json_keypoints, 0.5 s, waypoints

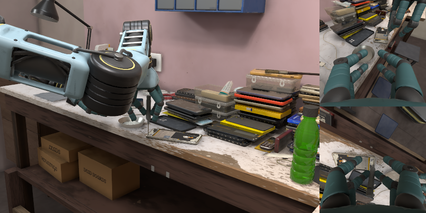R 525 -223 788, 15 2 -99, -51 86 -6, 44, tips 19 -30 131, 19 30 131, -19 10 129, -19 -13 131. L 514 -62 777, 52 -74 -42, -82 -57 0, 20, tips 19 18 131, 19 -18 131, -19 -18 131, -19 18 131. Camera -100 -897 1070, 68 68 -27, 71 -71 1
{"right": {"points": [507.9, -224.8, 906.4, 541.5, -250.3, 789.7, 509.3, -195.5, 785.8], "thumb": [18.7, -30.0, 131.3], "index": [18.6, 29.9, 131.3], "middle": [-18.6, 10.3, 129.2], "ring": [-18.6, -13.5, 131.0]}, "left": {"points": [451.2, 26.7, 828.2, 497.1, -73.8, 777.2, 530.1, -50.7, 777.2], "thumb": [18.6, 18.1, 131.1], "index": [18.6, -18.3, 131.0], "middle": [-18.6, -18.4, 131.0], "ring": [-18.6, 17.8, 131.0]}}

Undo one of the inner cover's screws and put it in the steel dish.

{"right": {"points": [530.0, -248.8, 905.6, 571.1, -237.5, 789.0, 507.8, -230.2, 784.9], "index": [18.6, 30.1, 131.2], "middle": [-18.6, -5.1, 121.8], "ring": [-18.6, 3.9, 123.2]}, "left": {"points": [451.4, 26.7, 828.0, 497.3, -73.8, 777.1, 530.2, -50.8, 777.1], "thumb": [18.6, 18.0, 130.3], "index": [18.6, -18.4, 130.4], "middle": [-18.6, -18.4, 130.4], "ring": [-18.6, 18.4, 130.4]}}
